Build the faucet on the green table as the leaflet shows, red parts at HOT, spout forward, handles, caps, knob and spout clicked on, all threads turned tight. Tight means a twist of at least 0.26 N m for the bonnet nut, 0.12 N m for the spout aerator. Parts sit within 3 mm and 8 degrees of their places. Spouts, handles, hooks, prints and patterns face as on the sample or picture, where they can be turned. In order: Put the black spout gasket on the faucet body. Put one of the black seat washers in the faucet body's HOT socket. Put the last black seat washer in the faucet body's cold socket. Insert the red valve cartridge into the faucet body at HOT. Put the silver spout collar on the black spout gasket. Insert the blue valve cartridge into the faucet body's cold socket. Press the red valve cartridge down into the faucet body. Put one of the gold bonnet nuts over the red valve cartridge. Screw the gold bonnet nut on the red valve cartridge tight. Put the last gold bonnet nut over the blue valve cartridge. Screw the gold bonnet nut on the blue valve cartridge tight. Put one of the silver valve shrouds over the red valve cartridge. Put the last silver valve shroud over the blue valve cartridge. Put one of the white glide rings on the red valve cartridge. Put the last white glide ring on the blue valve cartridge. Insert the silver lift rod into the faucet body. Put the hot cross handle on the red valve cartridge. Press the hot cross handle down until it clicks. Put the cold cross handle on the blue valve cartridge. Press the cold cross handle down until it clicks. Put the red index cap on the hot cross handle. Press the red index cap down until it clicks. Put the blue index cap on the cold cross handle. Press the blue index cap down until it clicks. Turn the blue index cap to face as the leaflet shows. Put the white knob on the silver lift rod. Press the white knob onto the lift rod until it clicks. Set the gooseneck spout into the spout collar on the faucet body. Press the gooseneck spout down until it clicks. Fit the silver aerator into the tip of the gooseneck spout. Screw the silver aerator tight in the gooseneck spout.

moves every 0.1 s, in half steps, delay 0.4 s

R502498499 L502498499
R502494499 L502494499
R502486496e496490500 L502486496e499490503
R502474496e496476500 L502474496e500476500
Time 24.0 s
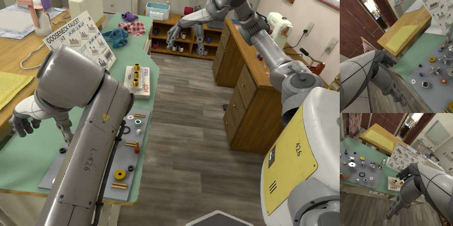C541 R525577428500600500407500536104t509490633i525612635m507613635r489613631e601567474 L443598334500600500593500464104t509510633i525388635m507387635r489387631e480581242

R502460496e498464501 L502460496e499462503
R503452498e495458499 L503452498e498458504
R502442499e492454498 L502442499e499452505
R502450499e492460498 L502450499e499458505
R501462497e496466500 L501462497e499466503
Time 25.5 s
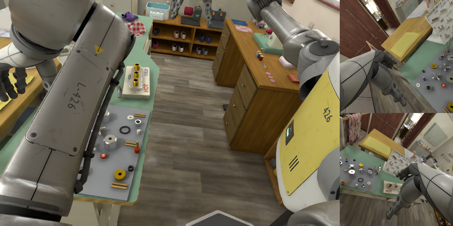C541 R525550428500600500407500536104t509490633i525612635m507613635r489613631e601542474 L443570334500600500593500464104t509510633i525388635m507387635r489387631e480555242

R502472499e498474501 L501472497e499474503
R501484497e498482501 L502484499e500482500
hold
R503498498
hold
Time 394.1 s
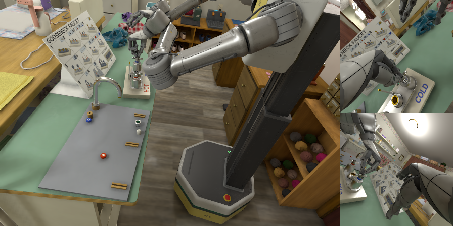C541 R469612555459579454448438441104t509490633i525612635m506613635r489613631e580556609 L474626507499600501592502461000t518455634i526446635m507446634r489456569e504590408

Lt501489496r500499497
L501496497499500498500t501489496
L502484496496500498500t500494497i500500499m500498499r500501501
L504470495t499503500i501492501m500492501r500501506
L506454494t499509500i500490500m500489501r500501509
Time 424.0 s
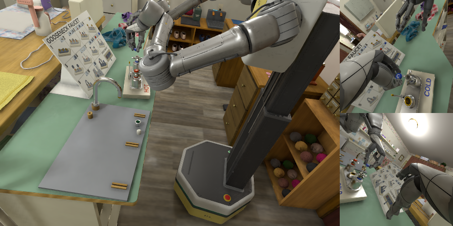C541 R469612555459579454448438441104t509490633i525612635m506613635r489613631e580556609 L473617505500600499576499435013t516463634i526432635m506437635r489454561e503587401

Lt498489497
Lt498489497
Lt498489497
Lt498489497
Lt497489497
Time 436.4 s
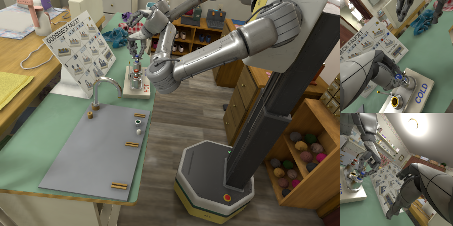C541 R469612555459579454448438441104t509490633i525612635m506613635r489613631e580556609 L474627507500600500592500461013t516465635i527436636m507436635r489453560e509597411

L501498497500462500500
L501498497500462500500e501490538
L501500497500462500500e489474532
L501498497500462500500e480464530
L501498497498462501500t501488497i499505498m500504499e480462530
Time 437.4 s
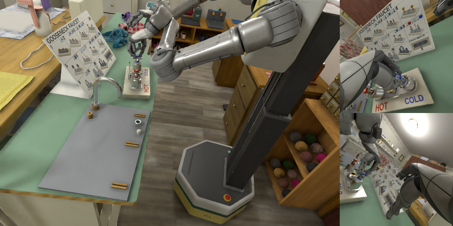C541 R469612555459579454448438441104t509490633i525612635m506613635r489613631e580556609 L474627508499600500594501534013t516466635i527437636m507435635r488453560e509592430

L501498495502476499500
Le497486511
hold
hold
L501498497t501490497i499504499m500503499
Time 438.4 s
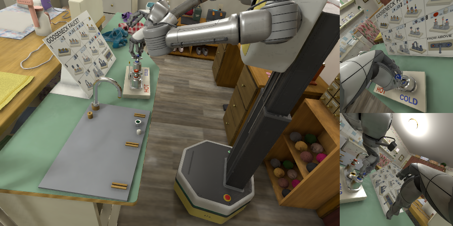C541 R469612555459579454448438441104t509490633i525612635m506613635r489613631e580556609 L474627508500600500576500565014t516466635i526437636m506435635r488453560e501574436

Lt500502500i500496500m500497500
Lt499505499i500491499m500494500r500501503
Li499491499r501503506
Lt500501500i499496500r501503507
Lr500502507
hold
Lr500500503e496484505
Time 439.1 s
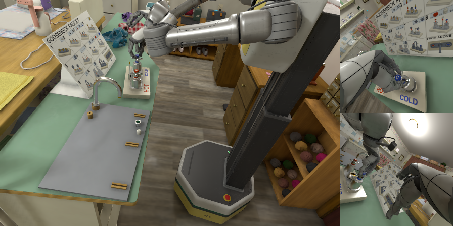C541 R469612555459579454448438441104t509490633i525612635m506613635r489613631e580556609 L473627508500600500576500565025t515471634i526430635m506429635r489454562e501574436

hold
L502494496e492476502
L502474496e484452505
L501448497m501500500e480428505
L503444498e483428507
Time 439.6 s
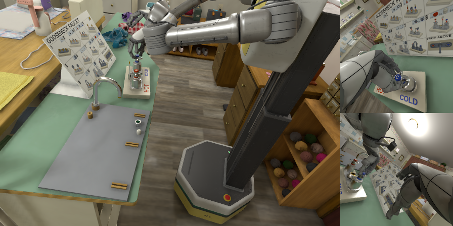C541 R469612555459579454448438441104t509490633i525612635m506613635r489613631e580556609 L473627508500600500576500565027t515471634i525427635m506428635r489457571e501573436

L502454496e488436507
L502474496
L501488497
hold
hold
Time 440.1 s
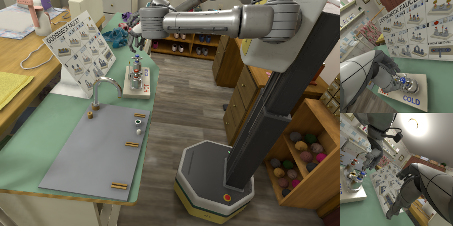C541 R469612555459579454448438441104t509490633i525612635m506613635r489613631e580556609 L474618508499600500576500565027t515471634i525428635m507428635r489457571e497560436

L502524499e502492511
L502548499e503486517
L501550497e503484517
L502540496e504500514
L502524496
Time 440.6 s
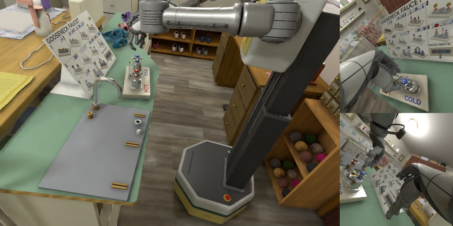C541 R469612555459579454448438441104t509490633i525612635m506613635r489613631e580556609 L474618508500600500576500565027t515471634i525428635m507428635r489457571e496554436

hold
hold
hold
Lt500498500i500502500m500501500
Lt501494500i500505500m500504500
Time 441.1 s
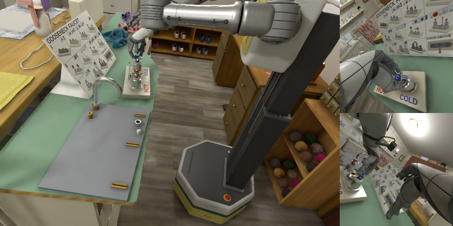C541 R469612555459579454448438441104t509490633i525612635m506613635r489613631e580556609 L474627508500600500576500565027t515471634i525428635m507428635r489457571e496553438

Li500505500
Lt501495500i500506500m500504500
Lt500500499i500506500m500504501
Lt500501500i500506500m500504501
Li500501500m500505500
Lt500496499i500502499m500501499
Lt501490497i499503498m499502498r500500498
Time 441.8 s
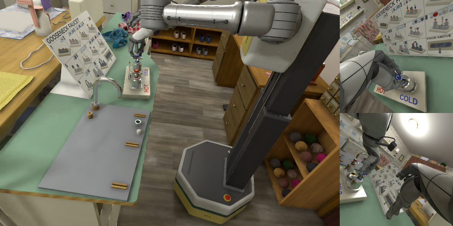C541 R469612555459579454448438441104t509490633i525612635m506613635r489613631e580556609 L474627508500600500576500565018t516467635i525433636m507432635r489457571e496553438

Lt501488497i499505498m499503498r500500497
Lt501491498r500500497
Lt500492498r500500497
Lt500492498r500500497
Lt500492498r500500497
Lt500492498m500504498r500499497
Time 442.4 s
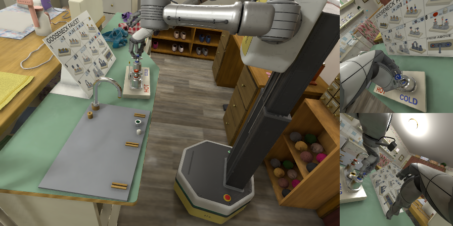C541 R469612555459579454448438441104t509490633i525612635m506613635r489613631e580556609 L474627508500600500576500565014t516466634i525436635m506434635r489457569e496553438

L502498496500498500500t500491498r500499497
L502498496500490500500t500491498r500499497
L502498496500480500500t500490498
L502498496500476500500t500490497r500499498
L501498497500476500500t500490497i499506499e509496527
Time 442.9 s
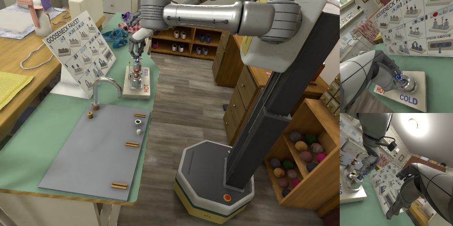C541 R469612555459579454448438441104t509490633i525612635m506613635r489613631e580556609 L474627508500600500576500565014t516466634i525436635m507435635r489456564e496553438

L501498497500476500500t500490497r500498499e508480530
L502498496500474500500t500490497i499506498e508474534
L502498496500474500500t500489497m500504499e509474532
L501498497500476500500t500489497e510478533
L502498499500486500500t500488497
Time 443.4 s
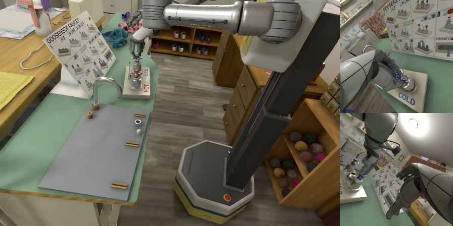C541 R469612555459579454448438441104t509490633i525612635m506613635r489613631e580556609 L474627508500600500563500578014t516466634i526436636m507435635r489454561e498554442

Lt500489496
Lt500489497
Lt500489497
Lt500492498i499505499m500503499
Lt500497499i500502499m500501499
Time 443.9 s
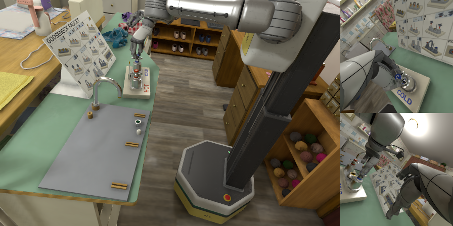C541 R469612555459579454448438441104t509490633i525612635m506613635r489613631e580556609 L474627508500600500548500588014t516465634i526436636m507435635r489453560e499548448

Lt500501500i500499500m500499500
hold
Lt500501500i500499500m500499500
Li500499500m500499500
Lt500503500i500497500m500497500
Lt499504500i499494500m500494500r500501503
Lr500503506
Lt500501500r500503507
Lr500502507
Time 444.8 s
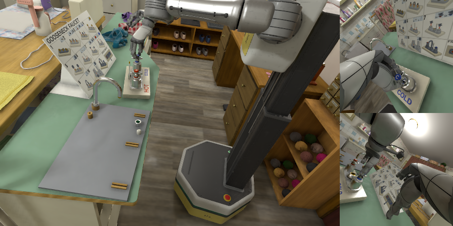C541 R469612555459579454448438441104t509490633i525612635m506613635r489613631e580556609 L474627508500600500548500588019t516468634i526433636m507433635r489453560e499548448

hold
Lr500500503
hold
L502494496
L502472496e500476504
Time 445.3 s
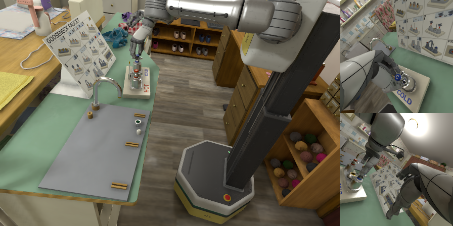C541 R469612555459579454448438441104t509490633i525612635m506613635r489613631e580556609 L474627508500600500548500588027t515471634i526428636m507427635r489457569e499548448

L501450497e501446509
Re494502497 L501446497e504434514
L503454498e507440517
L503470498
hold
hold
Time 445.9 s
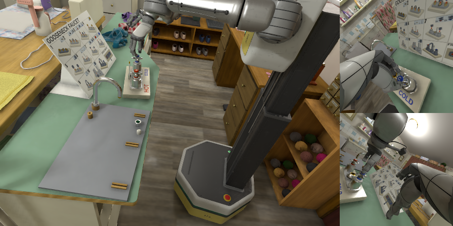C541 R469612555459579454448438441104t509490633i525612635m506613635r489613631e580556609 L473622508500600500548500588027t515471634i526428636m507427635r489457571e499542448

hold
L504496475500504500500t500502500i500498500m500499500
L509492448500510500500
L512492421500518500500t500501500i500499500
L515494399500524500500
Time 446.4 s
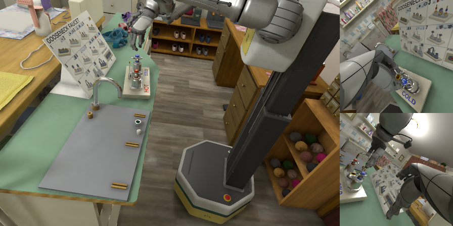C541 R469612555459579454448438441104t509490633i525612635m506613635r489613631e580556609 L474615508500600500548500588027t515471634i526428636m507427635r489457571e500533449

L517494377500528500500e476470382
L520494366499530498500e484466373
L520498363499532498500e493474368
L520504363499532498500e502482365
L519512362499532498500e513492363
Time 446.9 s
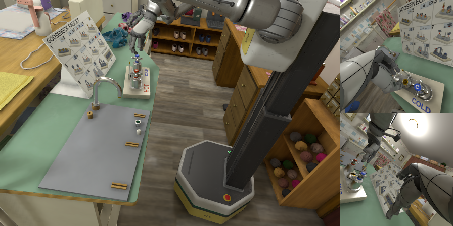C541 R469612555459579454448438441104t509490633i525612635m506613635r489613631e580556609 L476614489499600500561500580030t515472634i526426636m507426635r489457571e493526425

L519520362499530498500e523504357
L520528363500530500500e534512355
L520534366500530500500e547518357
L520540371500530500500e562536348
L520546371500530500500e579542350
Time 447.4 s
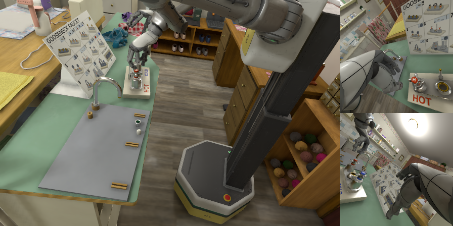C541 R469612555459579454448438441104t509490633i525612635m506613635r489613631e580556609 L480615456500600500580500560030t515472634i526426636m507426635r489457571e493521395

L518548372500530500500
L518548379500528500500
L514542397501526502500e593514405
L510536418501522502500e576514433
L507534448500512500500e540510465
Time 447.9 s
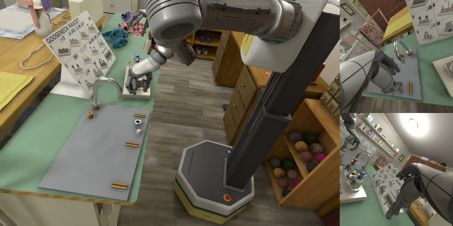C541 R469612555459579454448438441104t509490633i525612635m506613635r489613631e580556609 L486626417500600500595500532030t515472634i526426636m507426635r489457571e514529347

L502532476e506514494
L500520496
hold
hold
hold
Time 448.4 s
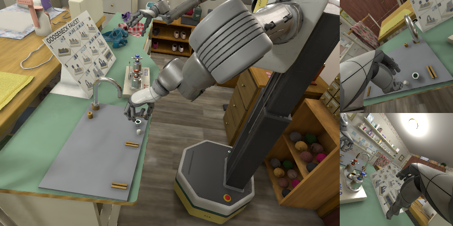C541 R469612555459579454448438441104t509490633i525612635m506613635r489613631e580556609 L489636396500600500599500514030t515472634i526426636m507426635r489457571e529531332

hold
hold
L501498502
L499498503
hold
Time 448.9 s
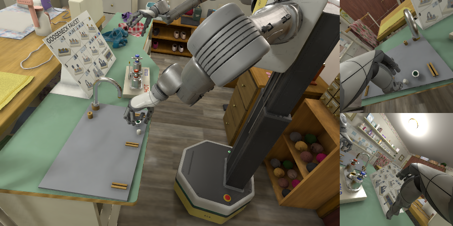C541 R469612555459579454448438441104t509490633i525612635m506613635r489613631e580556609 L489639395500600500599500515030t515472634i526426636m507426635r489457571e529532332

hold
hold
L502518499
L502538499
L501550497
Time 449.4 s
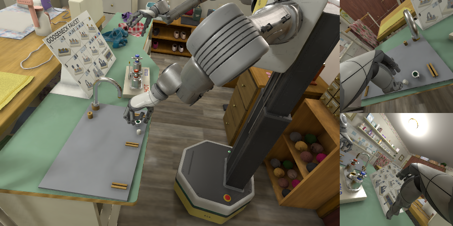C541 R469612555459579454448438441104t509490633i525612635m506613635r489613631e580556609 L488639395500600500599500515030t515472634i526426636m507426635r489457571e529533332

L502550499
L503540498
L503528498e499532503
L503514501
hold
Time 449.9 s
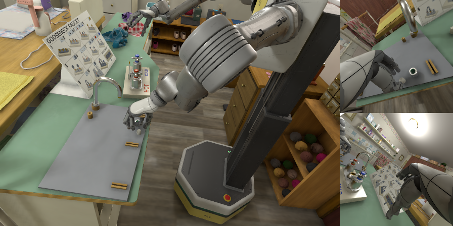C541 R469612555459579454448438441104t509490633i525612635m506613635r489613631e580556609 L488648395501600500599500515030t515472634i526426636m507426635r489457571e526537334

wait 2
Lt500498500i500503500m500501500
Lt501495500i500506500m500505500
Li500506500
Lt501496500i500506500m500505500
Lt501496500i500506500m500505500
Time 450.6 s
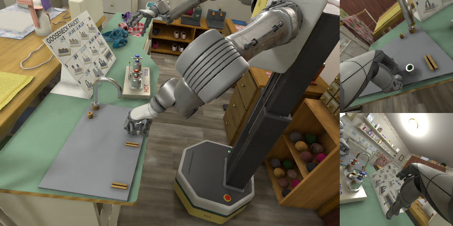C541 R469612555459579454448438441104t509490633i525612635m506613635r489613631e580556609 L488653395500600500599500515030t515472634i526426636m507426635r489457571e525543334

Li500506499m500505500
Lt501496500i500507499m500505500
Lt500501500i500501500m500505500
Lm500505500
Lt501495499i499502499m500501499
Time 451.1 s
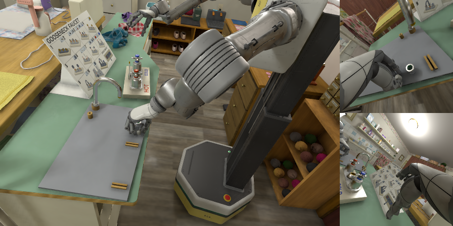C541 R469612555459579454448438441104t509490633i525612635m506613635r489613631e580556609 L488653395500600500599500515016t516466634i526435636m507433635r489457571e525543334

Lt501489497i499505498m500501498r500500498
Lt501491498i499503499m500500499r500500497
Lt501493498i499503499m500502499r500500497
Li499504499m500503499r500500497
Lr500500497
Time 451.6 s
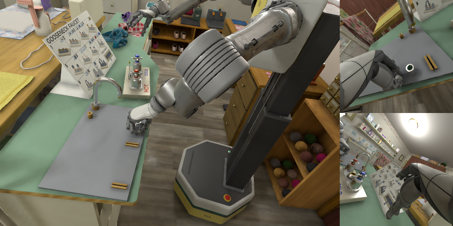C541 R469612555459579454448438441104t509490633i525612635m506613635r489613631e580556609 L488653395500600500599500515012t516467634i526439635m507439636r489457571e525543334

Lt500493498r500500497
Lt500493498r500499497
L503494501t500492498i499505498m500504498r500499497
L503476501t500492498
L502454508501502502500t500492498r500499498
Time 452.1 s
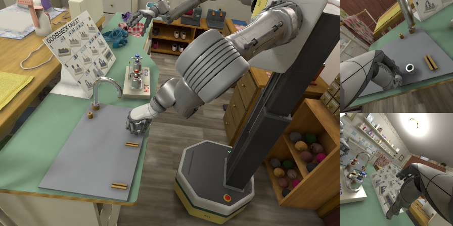C541 R469612555459579454448438441104t509490633i525612635m506613635r489613631e580556609 L488653395500600500599500515010t516464634i525439636m507437635r489457566e525543334

L507442535501508502500t501491498
L510438566498514501500t501491498r500499498e474476522
L511436595498520501500t501491498r500499499
L513434610500524500500t501490497
L513434615499526498500t501490497e444486555
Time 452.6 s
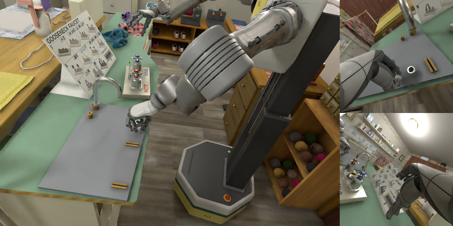C541 R469612555459579454448438441104t509490633i525612635m506613635r489613631e580556609 L488648396500600500599500514010t516464634i525439635m507438635r489455562e527541333

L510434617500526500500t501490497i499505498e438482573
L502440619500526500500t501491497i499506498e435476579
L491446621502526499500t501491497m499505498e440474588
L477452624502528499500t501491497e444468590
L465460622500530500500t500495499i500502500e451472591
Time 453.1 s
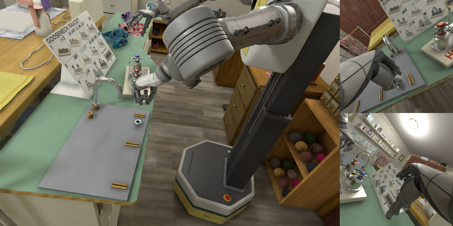C541 R469612555459579454448438441104t509490633i525612635m506613635r489613631e580556609 L491631421500600500600500495010t516464634i526439635m507437635r489454561e517536343

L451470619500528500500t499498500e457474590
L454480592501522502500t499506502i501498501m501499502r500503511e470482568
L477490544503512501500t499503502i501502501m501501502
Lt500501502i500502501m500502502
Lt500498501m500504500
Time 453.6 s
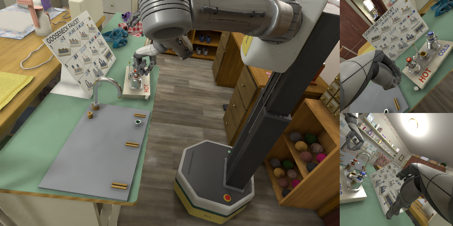C541 R469612555459579454448438441104t509490633i525612635m506613635r489613631e580556609 L487617454500600499595500470000t518456632i525444634m506442633r489454561e501529366

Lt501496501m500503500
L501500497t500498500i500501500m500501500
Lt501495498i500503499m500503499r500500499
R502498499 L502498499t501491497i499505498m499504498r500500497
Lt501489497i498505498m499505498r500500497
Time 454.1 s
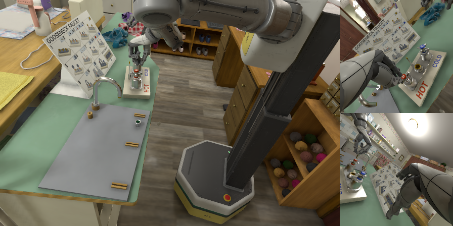C541 R469612555459579454448438441104t509490633i525612635m506613635r489613631e580556609 L481615466500600500592500460000t517458634i526445636m507444635r489457571e498526375

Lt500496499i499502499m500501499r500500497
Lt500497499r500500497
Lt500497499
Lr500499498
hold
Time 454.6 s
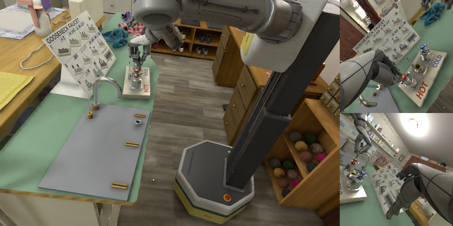C541 R469612555459579454448438441104t509490633i525612635m506613635r489613631e580556609 L481615466500600500592500460000t518455634i525445635m506447635r489457569e498526375

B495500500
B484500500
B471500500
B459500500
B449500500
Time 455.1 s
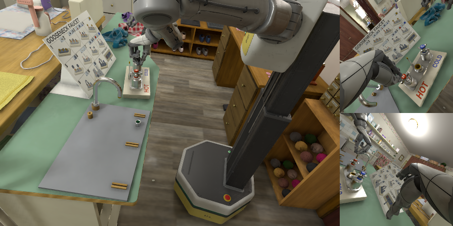C541 R469612555459579454448438441104t509490633i525612635m506613635r489613631e580556609 L481615466500600500592500460000t518456634i526445635m507446635r489456565e498526375

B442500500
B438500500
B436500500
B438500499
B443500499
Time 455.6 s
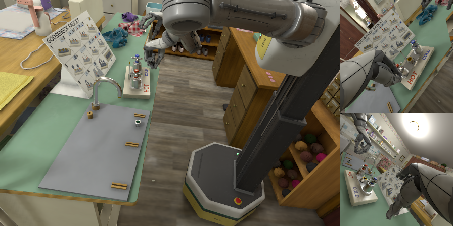C541 R489611550459579454448438441104t509490633i525612635m506613635r489613631e597555605 L501615461500600500592500460000t518456634i526445635m507446635r489456565e514526370

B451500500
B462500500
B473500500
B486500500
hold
